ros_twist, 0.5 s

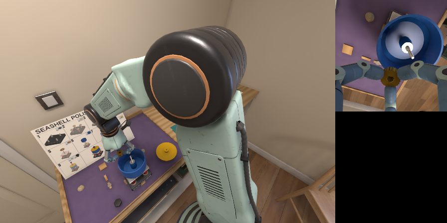R 407 111 1066, 0 0 -100, -99 12 0, 23, tips 0 -20 132, 16 9 132, -17 9 132. Base. Camera 34 154 1571, 58 -50 -64, -65 -76 0

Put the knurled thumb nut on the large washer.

twist: {linear: {x: -0.041, y: -0.052, z: 0.020}, angular: {x: 0.00, y: -0.01, z: 0.12}}
gripper: {position: 0.008}
thumb: {thumb_x: 0.000, thumb_y: 0.000, thumb_z: 0.000}
index: {index_x: 0.000, index_y: 0.000, index_z: 0.000}
middle: {middle_x: 0.000, middle_y: 0.000, middle_z: 0.000}
cmd_vel: {linear: {x: 0.000, y: 0.000}, angular: {z: 0.000}}
